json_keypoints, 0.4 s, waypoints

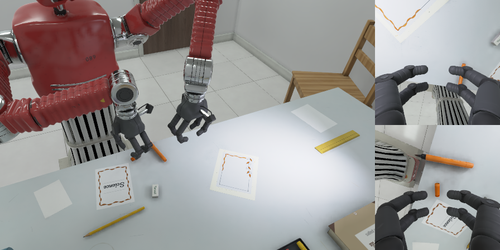R 502 96 48, 0 1 -100, 92 39 1, 34, tips 18 -25 131, 18 25 131, -18 25 131, -18 -25 131. L 539 275 77, -1 -7 -100, 20 -98 7, 36, tips 18 27 131, 18 -25 130, -18 -25 131, -18 25 131. Camera 1094 -13 675, -67 34 -66, 42 90 3
{"right": {"points": [501.8, 94.6, 167.8, 477.7, 85.1, 47.6, 527.1, 105.9, 48.0], "thumb": [18.4, -25.0, 130.6], "index": [18.4, 24.6, 130.8], "middle": [-18.4, 24.9, 130.9], "ring": [-18.4, -24.6, 130.8]}, "left": {"points": [539.9, 283.2, 196.4, 544.7, 247.4, 78.7, 533.3, 301.9, 74.8], "thumb": [18.5, 27.1, 130.8], "index": [18.4, -24.7, 130.4], "middle": [-18.4, -24.8, 130.5], "ring": [-18.4, 24.9, 130.7]}}

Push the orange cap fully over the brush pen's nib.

{"right": {"points": [501.6, 95.8, 145.4, 476.1, 85.2, 25.5, 526.1, 105.9, 25.3], "thumb": [18.4, -25.4, 130.6], "index": [18.4, 24.7, 130.7], "middle": [-18.4, 24.9, 130.8], "ring": [-18.4, -24.7, 130.8]}, "left": {"points": [542.5, 279.0, 192.9, 548.1, 252.3, 72.9, 537.2, 305.5, 72.8], "thumb": [18.5, 25.3, 130.9], "index": [18.4, -25.0, 130.5], "middle": [-18.4, -24.6, 130.6], "ring": [-18.4, 25.2, 130.8]}}
